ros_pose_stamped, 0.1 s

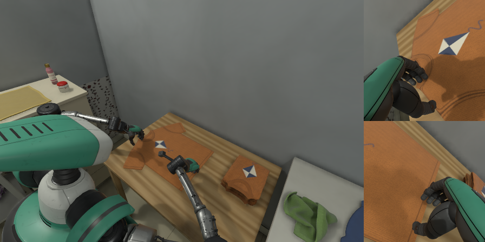R 510 -192 45, 0 1 -100, 100 0 0, 47, tips 15 15 124, 21 77 125, 4 78 125, -12 79 122, -27 85 110. L 508 182 46, 0 -1 -100, -100 0 0, 46, tips 15 -16 124, 21 -77 125, 4 -78 125, -12 -79 122, -28 -81 109. Base. Camera 67 -473 812, 63 46 -63, 61 -79 3
right_pose: {position: {x: 0.5101, y: -0.1917, z: 0.0453}, orientation: {x: -0.707, y: -0.707, z: -0.003, w: 0.003}}
right_gripper: {position: 0.0471}
right_thumb: {thumb_x: 0.0151, thumb_y: 0.0153, thumb_z: 0.1245}
right_index: {index_x: 0.0209, index_y: 0.0771, index_z: 0.1252}
right_middle: {middle_x: 0.0037, middle_y: 0.0778, middle_z: 0.1252}
right_ring: {ring_x: -0.0122, ring_y: 0.0792, ring_z: 0.1216}
right_little: {little_x: -0.0269, little_y: 0.0852, little_z: 0.1103}
left_pose: {position: {x: 0.5083, y: 0.1823, z: 0.0462}, orientation: {x: 0.707, y: -0.707, z: 0.005, w: 0.003}}
left_gripper: {position: 0.0462}
left_thumb: {thumb_x: 0.0151, thumb_y: -0.0159, thumb_z: 0.1244}
left_index: {index_x: 0.0208, index_y: -0.0765, index_z: 0.1251}
left_middle: {middle_x: 0.0043, middle_y: -0.0776, middle_z: 0.1251}
left_ring: {ring_x: -0.0122, ring_y: -0.0787, ring_z: 0.1215}
left_little: {little_x: -0.0276, little_y: -0.0811, little_z: 0.1089}
base: {forward: 0.0000, left: 0.0000, turn_left: 0.000}

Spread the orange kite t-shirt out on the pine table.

right_pose: {position: {x: 0.5103, y: -0.1917, z: 0.0439}, orientation: {x: -0.707, y: -0.707, z: -0.003, w: 0.002}}
right_gripper: {position: 0.0485}
right_thumb: {thumb_x: 0.0152, thumb_y: 0.0147, thumb_z: 0.1247}
right_index: {index_x: 0.0209, index_y: 0.0786, index_z: 0.1252}
right_middle: {middle_x: 0.0042, middle_y: 0.0787, middle_z: 0.1252}
right_ring: {ring_x: -0.0123, ring_y: 0.0790, ring_z: 0.1216}
right_little: {little_x: -0.0269, little_y: 0.0792, little_z: 0.1093}
left_pose: {position: {x: 0.5082, y: 0.1814, z: 0.0448}, orientation: {x: 0.707, y: -0.707, z: 0.005, w: 0.003}}
left_gripper: {position: 0.0479}
left_thumb: {thumb_x: 0.0152, thumb_y: -0.0155, thumb_z: 0.1242}
left_index: {index_x: 0.0208, index_y: -0.0778, index_z: 0.1248}
left_middle: {middle_x: 0.0043, middle_y: -0.0777, middle_z: 0.1254}
left_ring: {ring_x: -0.0122, ring_y: -0.0783, ring_z: 0.1215}
left_little: {little_x: -0.0273, little_y: -0.0807, little_z: 0.1100}
